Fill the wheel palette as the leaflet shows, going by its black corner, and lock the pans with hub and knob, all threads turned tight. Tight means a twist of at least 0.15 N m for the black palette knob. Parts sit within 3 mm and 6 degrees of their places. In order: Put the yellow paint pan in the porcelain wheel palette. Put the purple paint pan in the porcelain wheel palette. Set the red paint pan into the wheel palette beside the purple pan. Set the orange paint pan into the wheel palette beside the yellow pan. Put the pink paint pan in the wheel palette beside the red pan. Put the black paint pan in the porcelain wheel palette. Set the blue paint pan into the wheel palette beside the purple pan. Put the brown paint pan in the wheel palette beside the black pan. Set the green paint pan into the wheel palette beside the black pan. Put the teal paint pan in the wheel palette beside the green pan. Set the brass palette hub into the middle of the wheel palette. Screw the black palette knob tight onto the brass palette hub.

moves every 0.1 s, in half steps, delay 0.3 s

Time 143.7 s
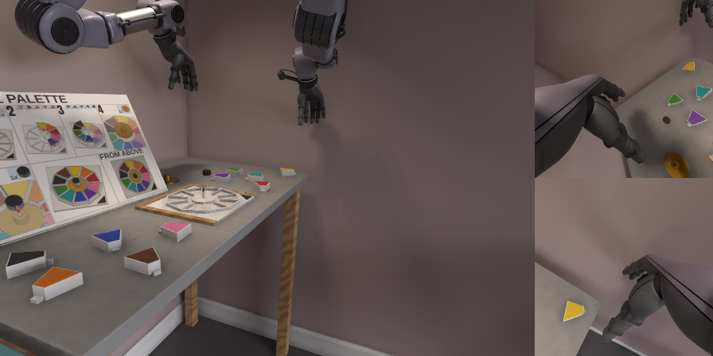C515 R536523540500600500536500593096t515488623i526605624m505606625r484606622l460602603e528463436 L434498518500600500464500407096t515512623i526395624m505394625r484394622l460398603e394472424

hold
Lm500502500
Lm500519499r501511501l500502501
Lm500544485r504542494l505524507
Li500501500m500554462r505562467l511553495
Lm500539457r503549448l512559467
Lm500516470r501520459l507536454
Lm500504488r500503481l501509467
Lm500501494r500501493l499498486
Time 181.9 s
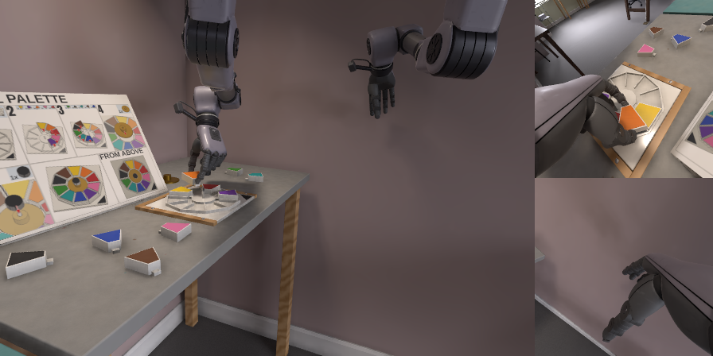C515 R589512513517599500525496597096t515488623i526605624m505606625r484606622l460602603e590478409 L456559465466594497438480575027t514483624i523425625m505455563r488457556l472460551e475477418

hold
hold
hold
hold
L500504500500498500500
L500506500
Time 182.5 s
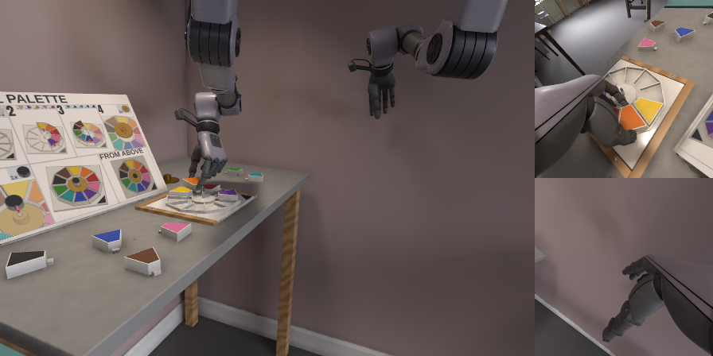C515 R589512512517599499525496597096t515488623i526605624m505606625r484606622l460602603e590478409 L456561465465594497438479575027t514483624i523425625m505455563r488457556l472460551e476477419

L500508498
L500510498
L503510496496500497500
L502508498493500495500
L500506502487500492500
L495508505482500489500
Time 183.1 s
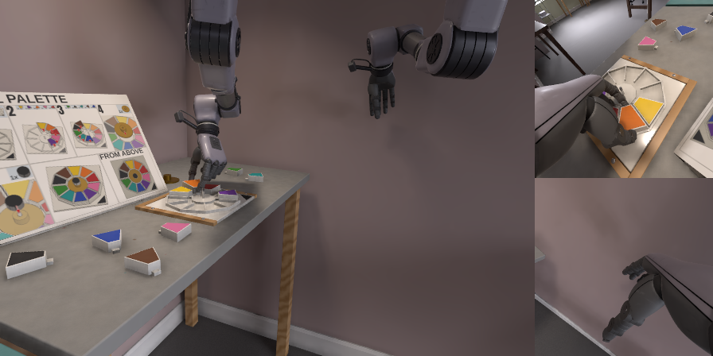C515 R589512512517599499525496597096t515488623i526605624m505606625r484606622l460602603e590478409 L456563465466594497437480575027t514483624i523425625m505455563r488457556l472460551e476476421

L495506507484500489500
L497504506489500492500
hold
hold
hold
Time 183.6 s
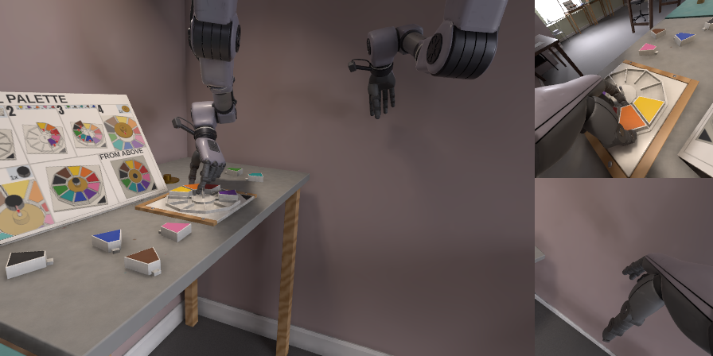C515 R589512513517599500525496597096t515488623i526605624m505606625r484606622l460602603e590478409 L456565465474595485436495576027t514483624i523425625m505455563r488457556l472460551e474471435

Lt501494499i499506499
L500500500t500499500i500500501
Lt500501500i500499500
hold
L500498500t500501500i500499500
L500496500t500501500i500499500
L500484498t500505500i500495500m500500501
L500472498t501508500i501492500m500501505r500502504l500501504
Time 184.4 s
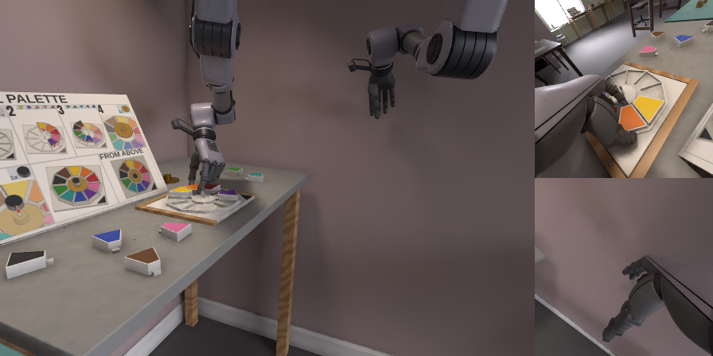C515 R589512512517599499525496597096t515488623i526605624m505606625r484606622l460602603e590478409 L456565465475595484436496576030t514484624i523423625m505455563r488457556l472460551e474471435

L499460496500498500500t501510500i501490500m500502507r500501505
L498452489500494498500t501508500i501492500m500501507r500501505l500501505
L501460462501488496500t500505500m500500506r500501505l500501505
L500476433503480492500r500501505
L501490403508470489500m500500503r500501504
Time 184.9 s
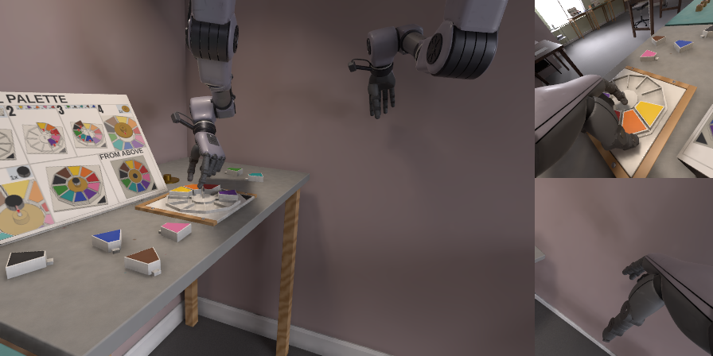C515 R589512513517599499525496597096t515488623i526605624m505606625r484606622l460602603e590478409 L456558465475595484435496576043t515494624i524413626m505457568r488458560l473461555e472475425

L500496382510464488500l500500501
L503500369513460486500
L505500369515458486500
L506498365514458488500
L505500371514460488500
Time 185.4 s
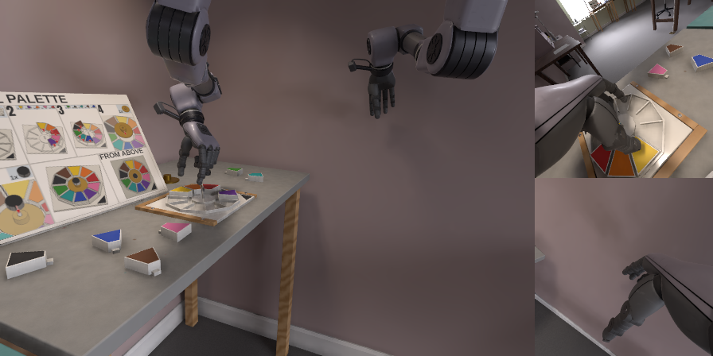C515 R589512512516599499525497597096t515488623i526605624m505606625r484606622l460602603e590478409 L457553442486598486418497558048t515497624i524411625m505457574r489460566l473462559e457475389

L504506383516464491500
L503512405513470494500
L503522436509478495500
L502530468505490497500
L500526488502496498500
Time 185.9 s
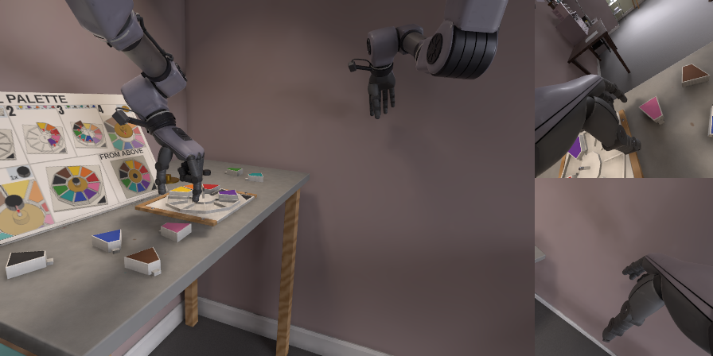C515 R589512512516599499525497597096t515488623i526605624m505606625r484606622l460602603e590478409 L459554409498600497403499525048t515497624i524411625m505457574r489460566l473462559e440454355

L501516496
hold
L500502502
hold
hold
